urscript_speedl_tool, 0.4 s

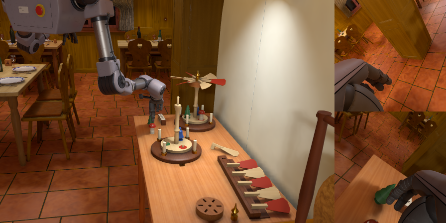R -65 604 1531, 0 100 0, -9 0 100, 65, tips 15 7 124, 24 87 125, 5 87 125, -11 40 66, -27 38 59. L -641 278 2012, 0 100 0, -41 0 -91, 96, tips 15 12 123, 26 -105 124, 5 -106 125, -16 -106 122, -40 -102 103. Base. Camera 1526, 1 35 94, 100 -3 0

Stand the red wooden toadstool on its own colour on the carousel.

speedl(in_tool([0.005, 0.009, 0.031, 0.00, 0.02, 0.03]), a=5) # right
rq_move(82) # right
set_thumb([0.000, 0.000, 0.000]) # right
set_index([0.000, 0.000, 0.000]) # right
set_middle([0.000, 0.000, 0.000]) # right
set_ring([0.000, 0.000, 0.000]) # right
set_little([0.000, 0.000, 0.000]) # right
speedl(in_tool([0.000, 0.000, 0.000, 0.00, 0.00, 0.00]), a=5) # left
rq_move(0) # left
set_thumb([0.000, 0.000, 0.000]) # left
set_index([0.000, 0.000, 0.000]) # left
set_middle([0.000, 0.000, 0.000]) # left
set_ring([0.000, 0.000, 0.000]) # left
set_little([0.000, 0.000, 0.000]) # left
set_base([0.000, 0.000, 0.000])
